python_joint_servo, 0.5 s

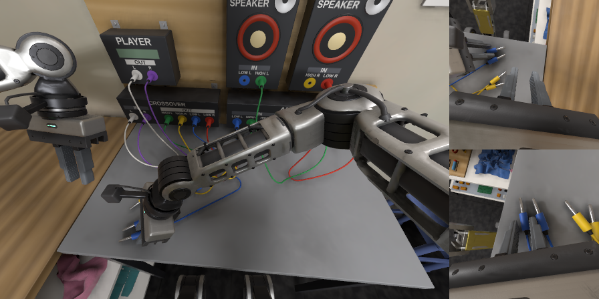R joints 80 -3 -108 102 78 -41 -3, 236 190 816, -19 53 -83, 94 34 0, 20. L joints 93 63 -93 114 111 -111 -136, 305 286 950, -47 8 -88, 17 99 0, 23. Torso joints 373. Base. Head 0 49. Camera 118 0 1243, 66 0 -75, 0 -100 0
right.servo_j([1.394, -0.045, -1.892, 1.772, 1.356, -0.709, -0.056])
right.gripper.move(0.020)
left.servo_j([1.631, 1.099, -1.620, 1.981, 1.932, -1.932, -2.366])
left.gripper.move(0.023)
torso.move(0.373)
base.move(0.000, 0.000, 0.000)
head.move(-0.001, 0.855)

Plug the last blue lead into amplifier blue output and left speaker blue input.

right.servo_j([1.413, -0.031, -1.875, 1.797, 1.368, -0.723, -0.051])
right.gripper.move(0.000)
left.servo_j([1.642, 1.110, -1.609, 1.998, 1.936, -1.943, -2.385])
